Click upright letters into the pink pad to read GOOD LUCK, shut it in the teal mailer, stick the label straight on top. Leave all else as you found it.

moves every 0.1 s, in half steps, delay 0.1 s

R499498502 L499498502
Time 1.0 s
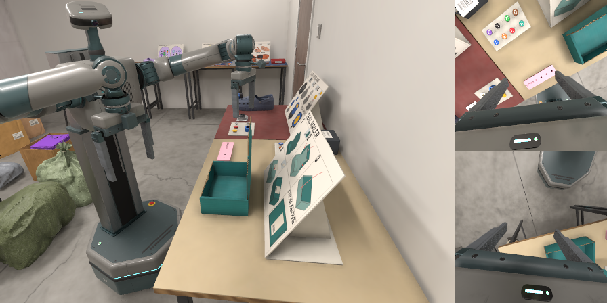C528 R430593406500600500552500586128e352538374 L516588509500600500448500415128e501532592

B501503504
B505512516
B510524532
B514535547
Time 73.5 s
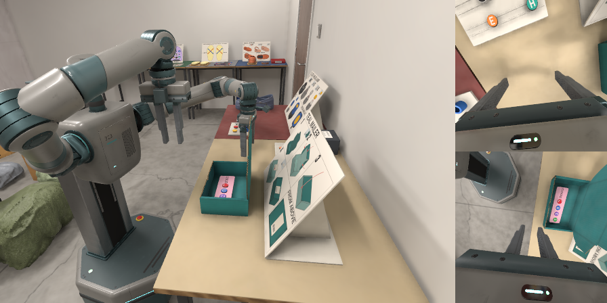C528 R458579423500600500599500487034e399538368 L521633508500600500467500406128e488577586

hold
hold
hold
hold
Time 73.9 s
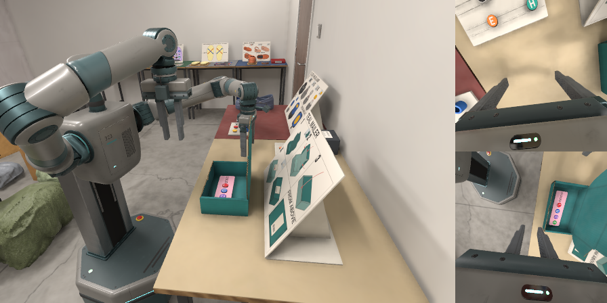C528 R458579425500600500599500487034e400537369 L521633508500600500467500406128e488577586

hold
hold
R497498498
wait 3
R500498500 L498496499500498500500
R510500495e503494507 L499486494500490500500
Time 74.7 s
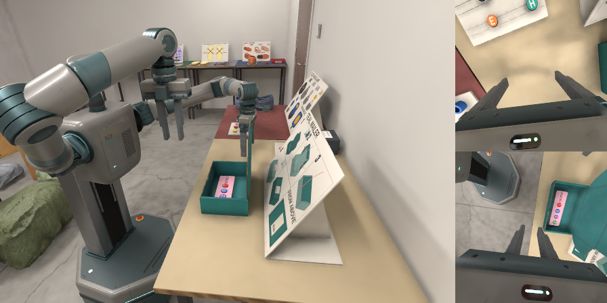C528 R458579425500600500599500487034e400537368 L521633508500600500467500406128e488577586

R525502487e502488513 L500472486500478500478
R541504476e510492514 L502446471500456500500
R554504465e522502514 L505424458500438500475
R570506452500500500500e535514512 L509406447500422500500
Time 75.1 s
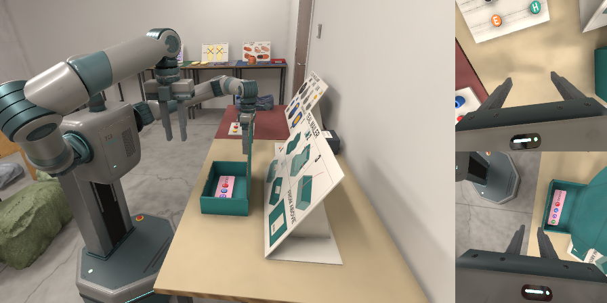C528 R463579423500600500599500487034e401536370 L521628505499600500481500402091e489573582

R584510441e544522513 L513398442500414500477
R591512434e544516520 L513396437500410500500
R595514430e543508529 L512394435501408498477
R595510430e547510534 L512396432501408498500
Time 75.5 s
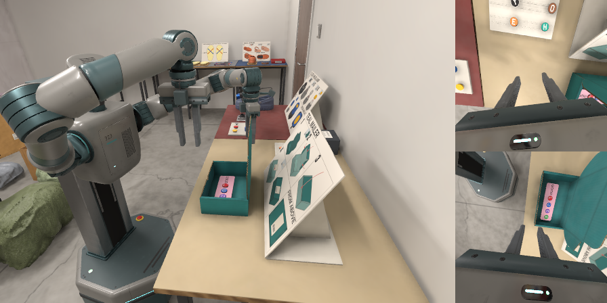C528 R474581415499600501599501487034e405538372 L523615498499600500520500402059e488565573

R598508429e558516539 L507396429501408498500
R600506433498498499500e569524548 L504400425498408499500e472420398
R605504438e581526560 L500404420498408499500e463422392
R602498453 L493410416499408497500
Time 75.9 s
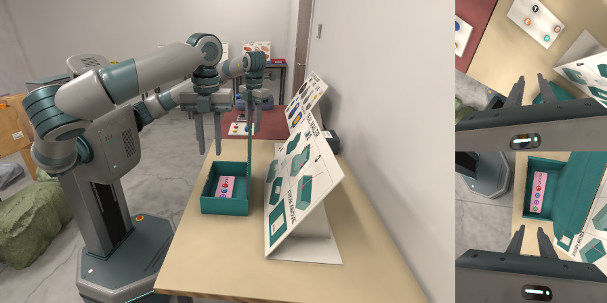C528 R491582403499600501599501487034e416541379 L525597485499600500569501428036e484551554

R596494467 L486416413499410497500
R581496480 L478430414501416498500
R566498489 L473446422500426500500
R548504495 L476472440500446500500
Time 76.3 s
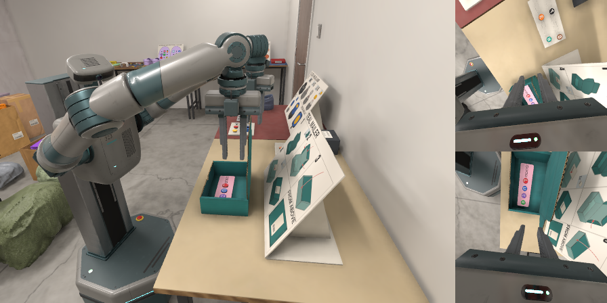C528 R505582398499600501599501488034e426544389 L524586473500600500593500463036e480544542

R532508498 L479494461498466499500
R516510501 L488506481
hold
R502504501 L497504498
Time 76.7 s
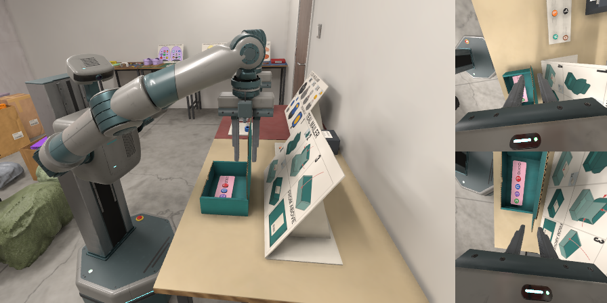C528 R512583397499600500599501488034e432547397 L520583465500600500599500487036e477542534

hold
hold
hold
R496498502
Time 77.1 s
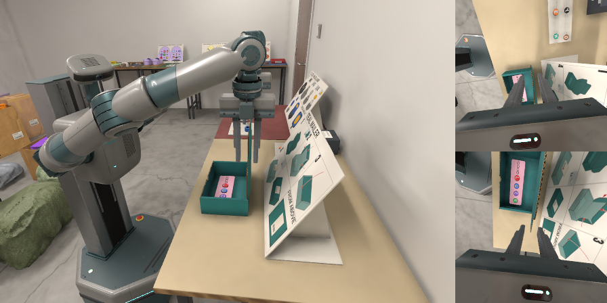C528 R512584397499600500599501488034e432547397 L520584465500600500599500487036e477542534

L498498503
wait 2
L496498502
R493498503 L496496502
hold
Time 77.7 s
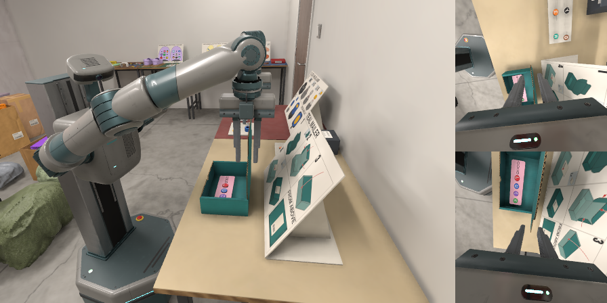C528 R512584397499600500599501488034e432547397 L520584465500600500599500487036e477542534

L496496502
R496498502 L496498502
hold
hold
R497522501 L499522497
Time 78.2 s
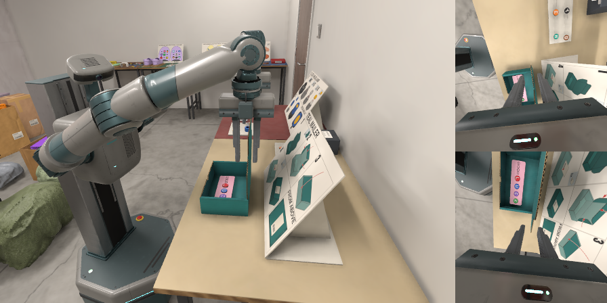C528 R512584397500600500599500488034e432547397 L520583465500600499599500487036e477542534

R498546499500502500500 L503546495501500498497
R498566499 L503566495
R500572500500502500496 L502572497500500500497
R497558501 L498558499
